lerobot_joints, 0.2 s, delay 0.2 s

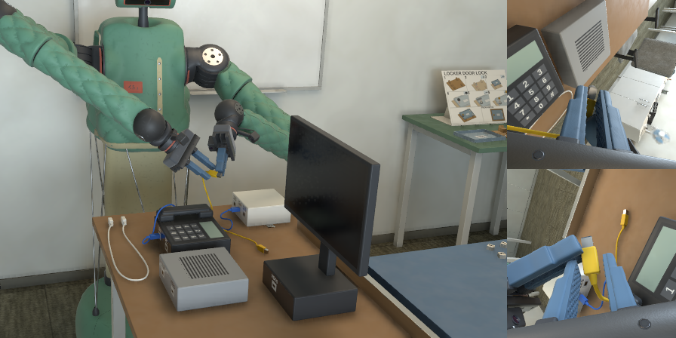R joints 117 24 -129 105 -14 16 -19, 760 112 235, 7 78 -62, 62 -52 -58, 25. L joints 44 42 -41 128 -147 78 122, 761 146 237, 77 -27 -57, 49 -32 81, 11. Torso joints 639. Base. Camera 2467 -237 828, -91 26 -32, 25 97 5
{"right_j1.pos": 116.7, "right_j2.pos": 24.4, "right_j3.pos": -128.8, "right_j4.pos": 105.1, "right_j5.pos": -13.9, "right_j6.pos": 16.2, "right_j7.pos": -19.2, "right_grip.pos": 23, "left_j1.pos": 43.6, "left_j2.pos": 42.4, "left_j3.pos": -40.5, "left_j4.pos": 128.2, "left_j5.pos": -147.4, "left_j6.pos": 77.7, "left_j7.pos": 121.8, "left_grip.pos": 10, "t1.pos": 638.9, "forward.pos": 0.0, "left.pos": 0.0, "turn_left.pos": 0.0}

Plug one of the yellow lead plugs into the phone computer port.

{"right_j1.pos": 116.7, "right_j2.pos": 24.3, "right_j3.pos": -128.8, "right_j4.pos": 105.1, "right_j5.pos": -13.9, "right_j6.pos": 16.3, "right_j7.pos": -19.2, "right_grip.pos": 0, "left_j1.pos": 43.7, "left_j2.pos": 42.4, "left_j3.pos": -40.4, "left_j4.pos": 128.1, "left_j5.pos": -147.3, "left_j6.pos": 77.6, "left_j7.pos": 121.8, "left_grip.pos": 26, "t1.pos": 638.9, "forward.pos": 0.0, "left.pos": 0.0, "turn_left.pos": 0.0}
